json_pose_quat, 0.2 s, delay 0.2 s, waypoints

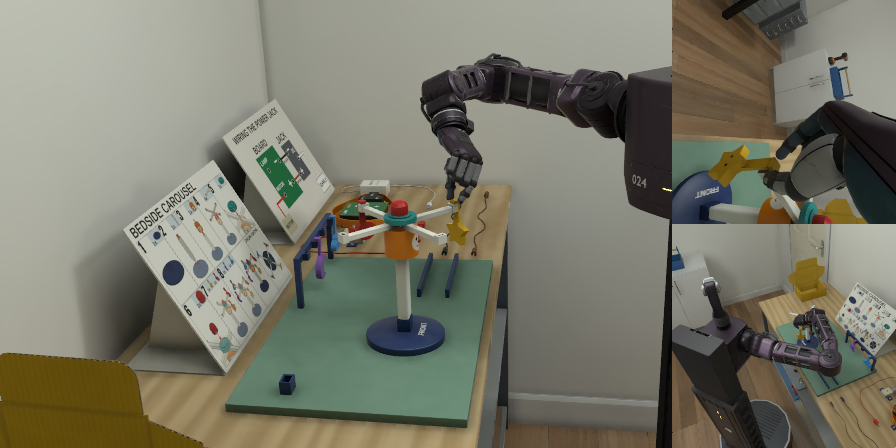R 364 -219 253, 42 9 -90, -12 99 5, 6, tips 13 27 104, 13 55 106, 6 37 57, -8 35 51, -18 34 46. Base. Camera 1169 1003 730, -40 -85 -34, -89 44 -7
{"arm": {"position": [0.364, -0.219, 0.253], "rotation": [0.218, -0.054, 0.974, 0.036], "gripper": 0.006, "thumb": [0.013, 0.027, 0.104], "index": [0.013, 0.055, 0.106], "middle": [0.006, 0.037, 0.057], "ring": [-0.008, 0.035, 0.051], "little": [-0.018, 0.034, 0.046]}, "base": [0.000, 0.000, 0.000]}

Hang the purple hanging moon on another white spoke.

{"arm": {"position": [0.363, -0.219, 0.255], "rotation": [0.218, -0.052, 0.974, 0.036], "gripper": 0.015, "thumb": [0.013, 0.020, 0.104], "index": [0.013, 0.060, 0.106], "middle": [0.005, 0.037, 0.062], "ring": [-0.008, 0.035, 0.052], "little": [-0.018, 0.034, 0.047]}, "base": [0.000, 0.000, 0.001]}
